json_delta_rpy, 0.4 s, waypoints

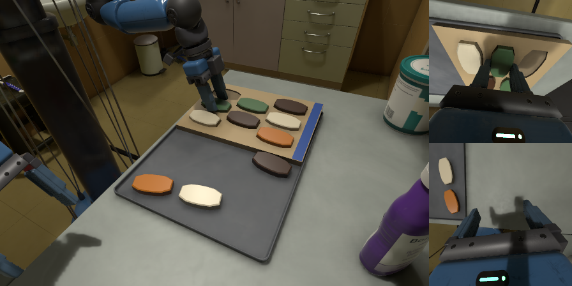R 520 -157 109, 38 26 -89, 54 -84 -1, 94. L 372 282 39, 27 12 -96, -30 95 3, 43. Base. Camera 824 -90 417, -59 46 -67, 65 75 -6

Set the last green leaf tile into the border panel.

{"right": {"position": {"x": 0.2, "y": 0.1, "z": -0.1}}, "left": {"position": {"x": 0.2, "y": 0.0, "z": -1.3}, "grip": 0.61}, "base": {"forward": 0.2, "left": 0.0, "turn_left": 0.0}}
